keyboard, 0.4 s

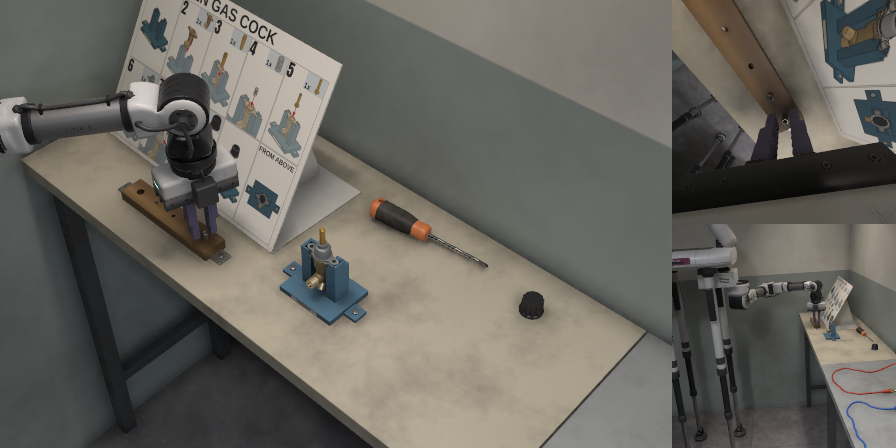R -202 983 1020, 0 100 1, 88 -1 48, 16. Base. Camera 1025, 0 69 72, 100 1 0

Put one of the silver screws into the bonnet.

> x4
